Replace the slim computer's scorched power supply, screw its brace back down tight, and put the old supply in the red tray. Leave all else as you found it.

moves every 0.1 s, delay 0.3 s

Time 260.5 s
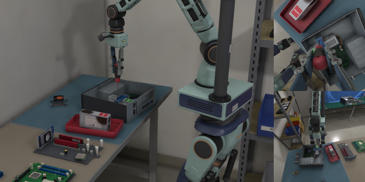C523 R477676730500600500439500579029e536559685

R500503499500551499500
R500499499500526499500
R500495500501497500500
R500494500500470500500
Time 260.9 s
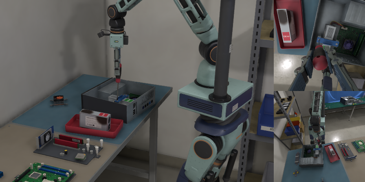C523 R477676730499600500515500599029e533561680

R500497500500452500500
R499499500500444500500
R499499500500443500500
R498499500500443500500
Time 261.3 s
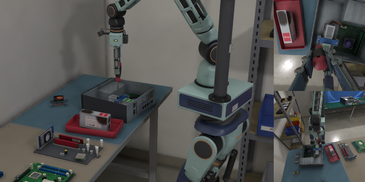C523 R477675730500600500499500600029e534561679

R498499500500443500500
R499500499500443500500
R499500499500442500500
R499499499500442500500e503499507
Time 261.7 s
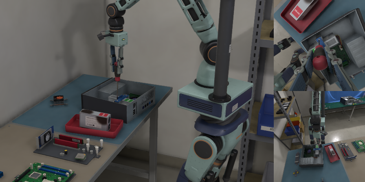C523 R477675730500600500425500566029e537559685

R499499499500443500500
R499500498500444500500
R499500498500442500500
R499499498500442500500
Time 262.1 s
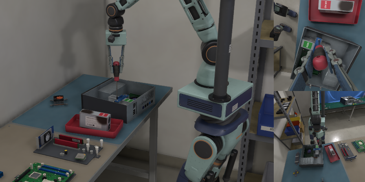C523 R476674729500600500401500486029e539558689

R500499498500443500500
R500500498500444500500
R500500499500443500500
R500499499501443500500
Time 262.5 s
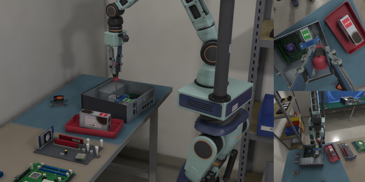C523 R476674728500600500447500415029e541557693

R500499498500443500500
R501500498500443500500
R501500499500443500500
R501499499500442500500
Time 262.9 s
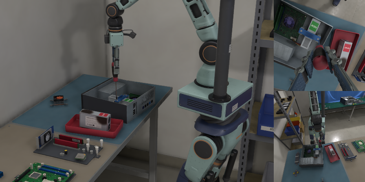C523 R476674728500600500528500404029e543557697

R500499499500447500500
R500500500500467500500
R500500500
hold
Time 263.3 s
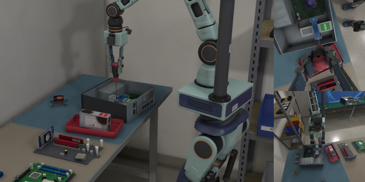C523 R476674727500600500591500458029e545557700

hold
R502501504500501500500
R503503507500503501500
R503504505
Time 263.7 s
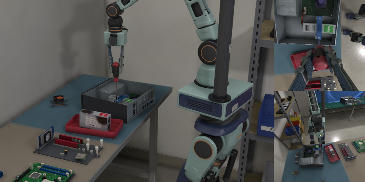C523 R476674727500600500597500477029e545557702

R501504502500502500500
R499505500
R499506500501504500500
R500504500500520500500
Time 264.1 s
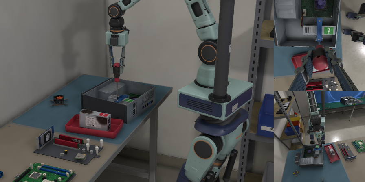C523 R477675729499600500597500474029e546557702

R500503500500538500500e495500491
R499503500500549500500
R499503500500553500500
R499503501500555500500
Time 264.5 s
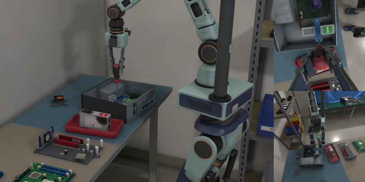C523 R477676729500600500589500454029e544558702

R499503501500555500500
R500503501500554500500
R500503501500554500500
R500503501500555500500
